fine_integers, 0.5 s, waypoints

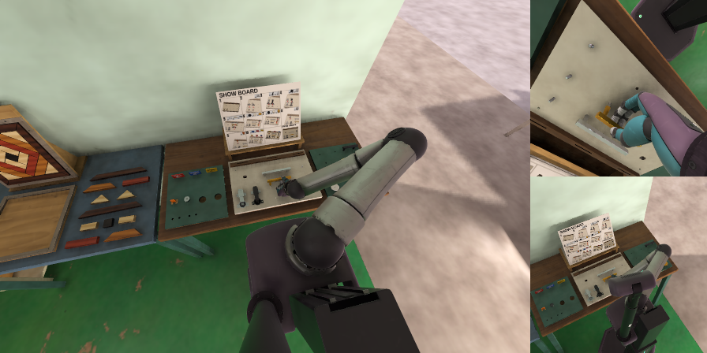R 429 -40 936, 92 9 -39, -39 -1 -92, 6, tips 15 37 124, 23 57 125, 6 57 126, -10 43 56, -22 42 50. Base. Head -12 60. Camera 7 139 1752, 49 -10 -87, -20 -98 0
42852,-4007,93554,-15295,14310,-9207,557,1478,3674,12440,2337,5744,12514,588,5719,12573,-1049,4320,5551,-2223,4154,5048,0,0,0,-2013,10494

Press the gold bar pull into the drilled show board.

42869,-4029,93042,-15280,14345,-9135,0,1693,5677,11698,2141,4786,12121,538,4566,12017,-1070,4343,5530,-2169,4152,5091,3,4,0,-2011,10494
